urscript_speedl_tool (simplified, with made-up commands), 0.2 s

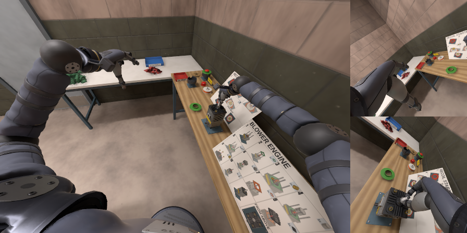R 285 471 573, 1 100 2, 2 -2 100, 0, tips 14 38 125, 16 58 126, 6 45 69, -10 42 62, -22 41 55. L -188 229 461, 17 88 44, -32 47 -83, 96, tips 15 13 123, 24 -106 124, 6 -106 126, -10 -40 66, -22 -39 60. Base. Camera 1554, 0 72 69, 100 0 0

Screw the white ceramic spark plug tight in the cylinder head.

right: speedl(in_tool([0.000, 0.000, 0.000, 0.00, 0.00, 0.00]), a=5)
right: rq_move(243)
right: set_thumb([0.002, -0.012, 0.001])
right: set_index([0.000, 0.024, -0.004])
right: set_middle([0.000, 0.000, 0.000])
right: set_ring([0.000, 0.000, 0.000])
right: set_little([0.000, 0.000, 0.000])
left: speedl(in_tool([0.000, 0.000, 0.000, 0.00, 0.00, 0.00]), a=5)
left: rq_move(0)
left: set_thumb([0.000, 0.000, 0.000])
left: set_index([0.000, 0.000, 0.000])
left: set_middle([0.000, 0.000, 0.000])
left: set_ring([0.000, 0.000, 0.000])
left: set_little([0.000, 0.000, 0.000])
set_base([0.000, 0.000, 0.00])
